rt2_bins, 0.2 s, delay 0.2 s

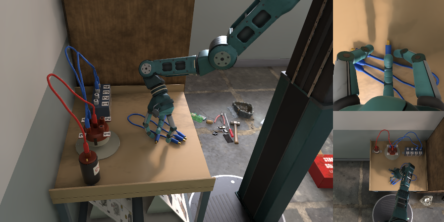R 440 -75 14, 12 25 -96, 53 -84 -15, 40, tips 0 -48 154, 20 12 152, 12 -7 130. Base. Camera 659 632 705, -26 -74 -62, -96 29 5

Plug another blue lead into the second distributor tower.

0 128 128 128 128 128 128 214 128 129 128 128 128 128 128 128 128 128 128 128
